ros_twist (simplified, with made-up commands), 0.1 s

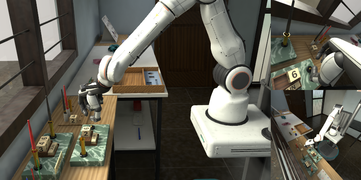R 638 -30 68, 6 0 -100, 62 -78 3, 15, tips 24 41 155, 24 93 157, 9 61 105, -14 57 93, -30 56 84. Base. Camera 458 903 592, -2 -92 -39, -100 2 -1

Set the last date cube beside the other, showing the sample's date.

twist: {linear: {x: 0.089, y: -0.065, z: 0.051}, angular: {x: 0.14, y: -0.20, z: -0.64}}
gripper: {position: 0.023}
thumb: {thumb_x: 0.000, thumb_y: 0.000, thumb_z: 0.000}
index: {index_x: 0.000, index_y: 0.000, index_z: 0.000}
middle: {middle_x: 0.000, middle_y: 0.000, middle_z: 0.000}
ring: {ring_x: 0.000, ring_y: 0.000, ring_z: 0.000}
little: {little_x: 0.000, little_y: 0.000, little_z: 0.000}
cmd_vel: {linear: {x: 0.000, y: 0.000}, angular: {z: 0.00}}
